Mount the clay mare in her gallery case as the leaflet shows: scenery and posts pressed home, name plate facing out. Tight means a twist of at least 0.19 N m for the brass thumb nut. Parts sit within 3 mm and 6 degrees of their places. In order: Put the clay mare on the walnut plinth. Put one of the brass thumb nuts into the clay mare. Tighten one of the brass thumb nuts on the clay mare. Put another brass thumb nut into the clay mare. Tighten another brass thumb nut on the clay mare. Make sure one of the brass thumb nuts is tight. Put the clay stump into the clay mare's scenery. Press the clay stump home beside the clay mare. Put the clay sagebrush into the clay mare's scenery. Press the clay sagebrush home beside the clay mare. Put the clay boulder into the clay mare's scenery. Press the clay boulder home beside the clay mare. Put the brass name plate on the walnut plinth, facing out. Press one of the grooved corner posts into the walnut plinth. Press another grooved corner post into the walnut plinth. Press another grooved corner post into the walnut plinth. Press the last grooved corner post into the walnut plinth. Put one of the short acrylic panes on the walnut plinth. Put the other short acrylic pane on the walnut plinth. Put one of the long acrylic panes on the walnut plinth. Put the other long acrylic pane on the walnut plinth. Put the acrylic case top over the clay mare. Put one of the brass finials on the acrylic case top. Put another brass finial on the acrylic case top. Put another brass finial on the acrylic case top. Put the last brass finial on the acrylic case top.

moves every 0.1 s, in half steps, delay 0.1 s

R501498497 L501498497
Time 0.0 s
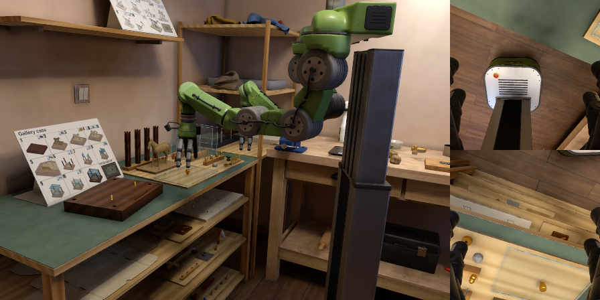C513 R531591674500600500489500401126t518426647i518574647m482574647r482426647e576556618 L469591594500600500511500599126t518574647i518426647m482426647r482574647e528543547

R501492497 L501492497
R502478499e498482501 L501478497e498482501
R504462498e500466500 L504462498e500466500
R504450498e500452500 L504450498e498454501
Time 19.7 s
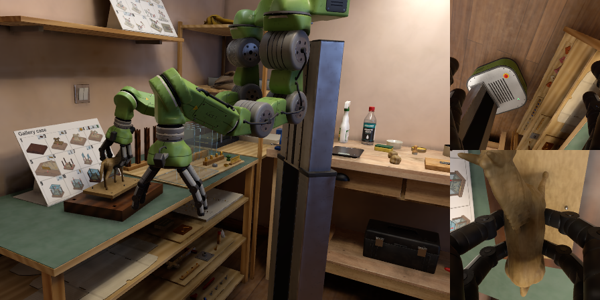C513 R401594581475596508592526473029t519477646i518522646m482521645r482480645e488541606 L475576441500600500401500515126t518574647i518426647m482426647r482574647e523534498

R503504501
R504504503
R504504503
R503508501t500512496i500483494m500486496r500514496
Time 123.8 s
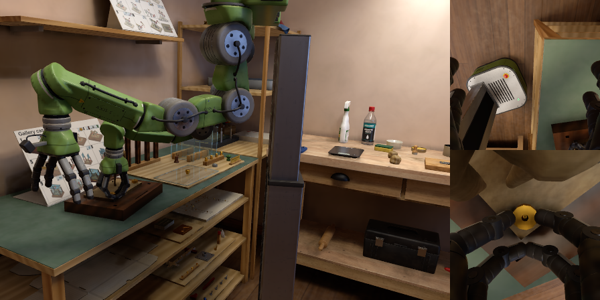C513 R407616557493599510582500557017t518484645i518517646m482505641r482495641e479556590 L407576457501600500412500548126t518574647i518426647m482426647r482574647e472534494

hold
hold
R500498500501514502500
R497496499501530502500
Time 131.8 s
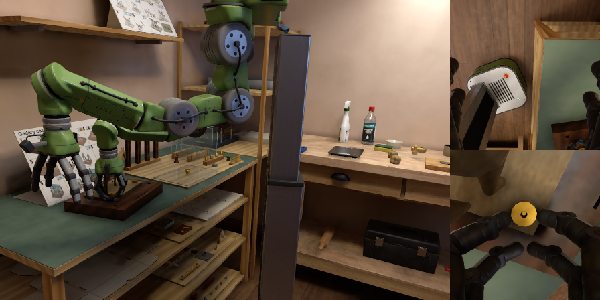C513 R406616555499599512599499515024t517480645i518519646m482509642r482490642e473554587 L407576457501600500412500548126t518574647i518426647m482426647r482574647e472534494

R513444504501502502500t500501500r500501500
R523428502500504500500t501501501m500506502r500495502
R538420505499514498500t501500501i500501501m500509503r500492503
R552424514499528498500m500510503r500490503
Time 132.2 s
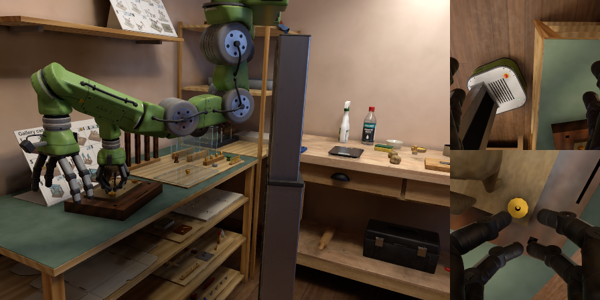C513 R409604556498599512599500512024t518480646i518520646m482511643r482488643e477552588 L407576457501600500412500548126t518574647i518426647m482426647r482574647e472534494

R562448534499542498500t500499501i500501501m500507503
R568478556499550498500m500505502r500495502
R565508577501556497500i500501500r500497501
R558524589501562497500
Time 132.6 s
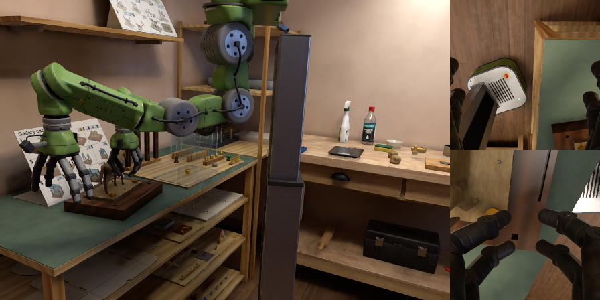C513 R420595562501599510599501487026t518479647i518521647m482520646r482480646e484553593 L407576457501600500412500548126t518574647i518426647m482426647r482574647e472534494

R546532596498566496500
R536534598499568498500
R527530598499568498500
R521526597499566498500
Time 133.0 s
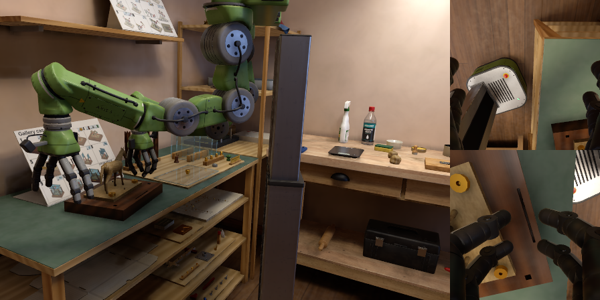C513 R429600581506600507583499444027t518479647i518522647m482521647r482479647e495559603 L407576457501600500412500548126t518574647i518426647m482426647r482574647e472534494

R516522595500566500500
R513522594502566499500
R512518590502566499500
R509516589501566502500
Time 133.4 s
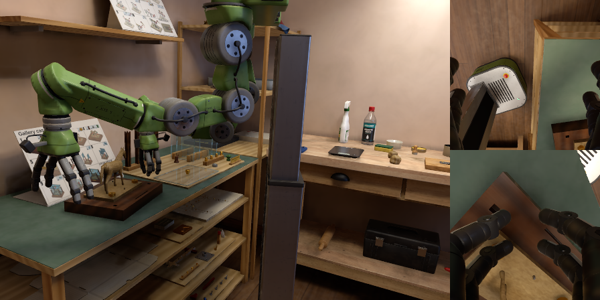C513 R432605600509600503548498412027t518479647i518522647m482521647r482479647e501563608 L407576457501600500412500548126t518574647i518426647m482426647r482574647e472534494

R509514589501566502500
R509514589501566502500
R508512588503566501500
R505512587503566501500
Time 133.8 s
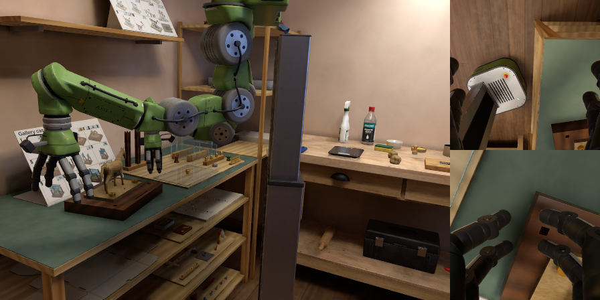C513 R434608618508600498502498400027t518479647i518522647m482521647r482479647e503565611 L407576457500600500412500548126t518574647i518426647m482426647r482574647e472534494

R504510585503566501500
R505508587503566501500
R507508586503566501500
R508508588504566500500
